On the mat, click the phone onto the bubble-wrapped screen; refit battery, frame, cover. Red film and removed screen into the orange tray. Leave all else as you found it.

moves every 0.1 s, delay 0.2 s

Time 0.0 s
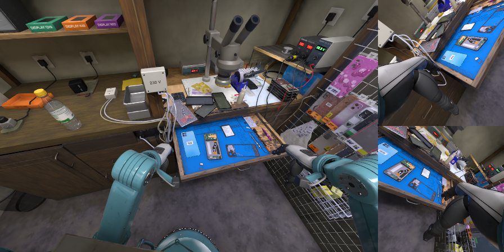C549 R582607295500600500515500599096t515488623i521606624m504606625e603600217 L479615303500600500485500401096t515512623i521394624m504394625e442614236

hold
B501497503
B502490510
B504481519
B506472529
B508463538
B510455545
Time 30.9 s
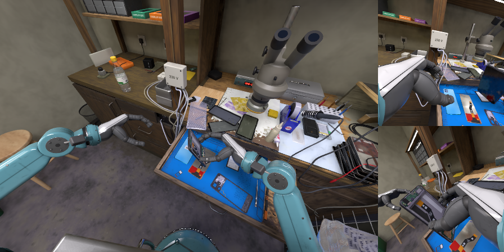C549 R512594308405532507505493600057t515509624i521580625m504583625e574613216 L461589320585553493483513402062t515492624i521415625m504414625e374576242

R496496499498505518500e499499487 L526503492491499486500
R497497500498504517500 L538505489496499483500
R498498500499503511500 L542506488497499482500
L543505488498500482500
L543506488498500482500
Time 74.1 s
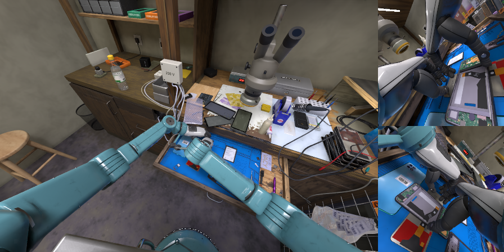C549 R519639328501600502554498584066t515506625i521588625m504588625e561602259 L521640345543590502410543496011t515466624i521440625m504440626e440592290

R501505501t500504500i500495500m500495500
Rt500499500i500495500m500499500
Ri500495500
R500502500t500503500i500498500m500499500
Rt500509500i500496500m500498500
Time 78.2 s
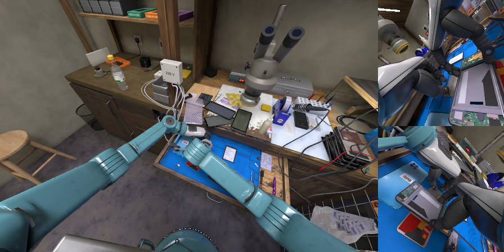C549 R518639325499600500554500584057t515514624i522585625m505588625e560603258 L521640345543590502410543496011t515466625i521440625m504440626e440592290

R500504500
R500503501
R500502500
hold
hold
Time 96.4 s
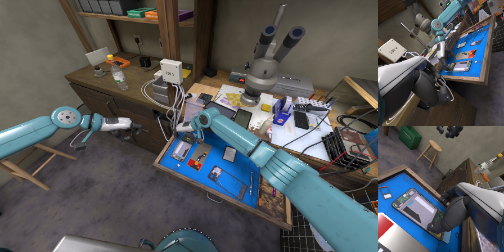C549 R495634345499600501411499545069t515505624i521589625m504589625e563581281 L442610332524597510412526460013t517473607i517433608m506457575e371559261

hold
hold
R502511501
R503521501500500501500
R502520500
R500512501
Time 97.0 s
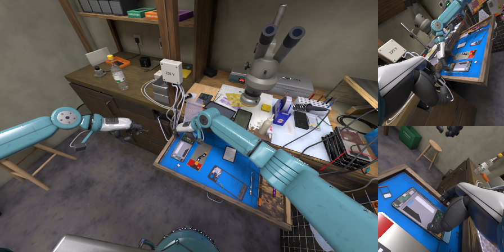C549 R495637345499600500411499545069t515505624i521589625m504589625e562582280 L443610332524597510412526460013t517473607i517433608m506457575e371559260

hold
hold
hold
Rt500504501i500497500m500497500
Rt500507500i500494500m500495500
Rt500506500m500495500
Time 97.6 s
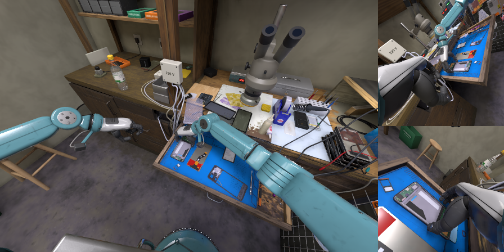C549 R496641345499600500411499545069t515505624i521589625m504589625e561583280 L443610332524597510412526460013t517473607i517433608m506457575e371559260

R500502500i500495500m500495500
Rt500505500i500495500m500495500
Rt500506500i500495500m500495500
Ri500495500m500495499
Rt500502500i500499500m500499499
Rt501508500i500495500m500497499
Rt501515499i500491499m500495499
Rt501519498i500488498m500493499
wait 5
Lt501501501i500498502
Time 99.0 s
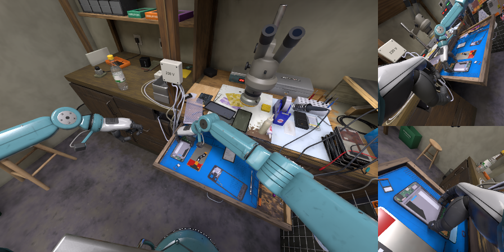C549 R495641345499600501411498545058t515509624i521580625m504583625e561583280 L443610332524597510412526460013t517473607i517433608m506457575e371559260

Lt501507508i499491510m499499509
Lt500519516i501477516m498487533
Lt500530515i503470513m498456547
Lt498529507i504477505m499443537
Lt499520500i503489500m500459515
Lt498509499i502494499m500478501
Li501496499m500489500
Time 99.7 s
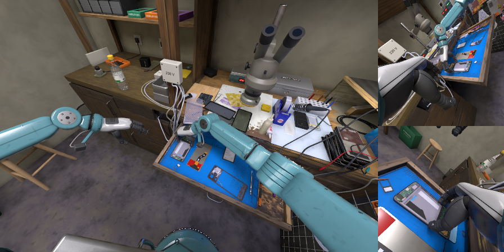C549 R495641345499600501411498545058t515509624i521580625m504583625e561583280 L443610332524597510412526460087t517506624i520399625m504409626e371559260

Lt499501500m500493500
R501501499 Lt500494501i500502500m500503500
R503490497499502500500 L508501503501501499500t500489501i500507501m500510500
R507477495499505500500e521496501 L517502506501503498500t500488501i500512501m500512500
R516477490500510500500 L522503508501504498500t500488500m500512500
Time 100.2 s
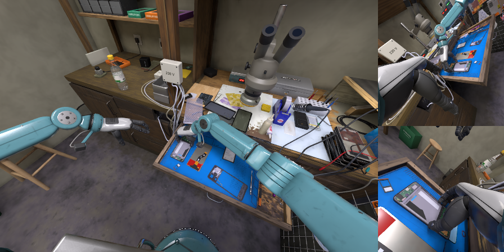C549 R496641345499600500411499545058t515509624i521580625m504583625e563583280 L443610332524597511412526460095t515508624i521398625m504398625e372560261

R526487482500516500500 L523503508501504497500t500488500i500505498m500512500
R530495477499519500500 L523503507501504497500t500488500i500506499m500512500
R530496477499519500500 L522503507501504497500t500487500i500510500m500512500
R529497479499519500500 L522503508501504498500t500489500i500512500m500512500
R528498480499519500500 L522503508502504497500t500490500i500511500m500512500
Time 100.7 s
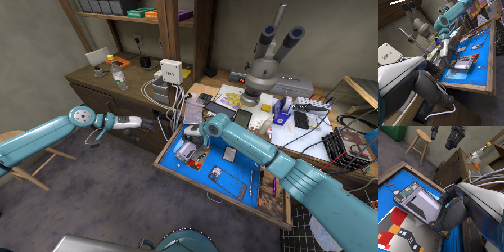C549 R507633336499600500425499566058t514509624i521580625m504583625e581587272 L455612336530595510411531467059t515489624i521412625m504417625e379570268

R520499486500519499500 L522503508501504497500t500491500i500512500m500512500
R509500493500519499500 L522503507501504497500t500491500i500512500m500513500
R503500498499519500500 L522503508501504497500t500490500i500513500m500506500
R502501499500519500500 L522503508501504497500t500497500i500503500m500501500e516508514
R502502500500520500500 L523503508501504498500t500495499i500505499m500503499
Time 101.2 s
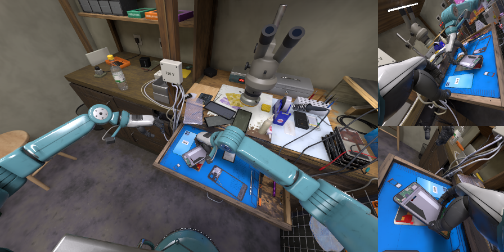C549 R517632329499600500453500588058t514509624i521580625m504583625e587593263 L467613340535593509410537475024t515474625i521431626m504437626e388578275

R502502500500520500500 L522504507501503498500t500498500i500504500m500503500
R502502501500519499500 L521504506t500498499i500503499m500501499
R501502501500519499500 L520504505501501499500t501491498i500506498m500503499
R501503501500519500500 L519505504501502499500t500501500i501500500m499500500
R501503501500519500500e486504500 L518507503501502499500t500496499i500503500m500502500
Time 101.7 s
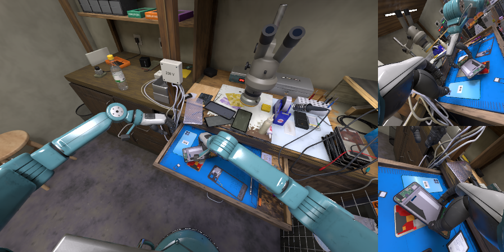C549 R519633329500600500488500599058t514509624i521580625m504583625e579597261 L479615344539592509411540480014t515468624i521439625m504439625e397582281

R501502501501519499500 L517507502t501492498i500506499m500503499
R501502501501519499500 L516506501500501499500t501488496i499509497m501504498
R501502500500519500500 L515507501t499504502i500497501m500498501
R501502501500519500500 L516507501
R501502501500519500500 L516507502
